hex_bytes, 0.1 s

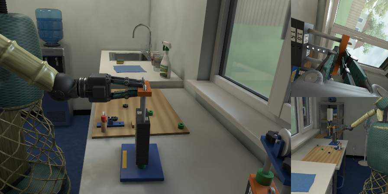R -18 214 651, 100 -1 7, -2 -100 1, 15. Base. Camera 494, 1 35 94, 100 -4 0

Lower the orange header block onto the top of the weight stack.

8037967FF800800800F07800800800
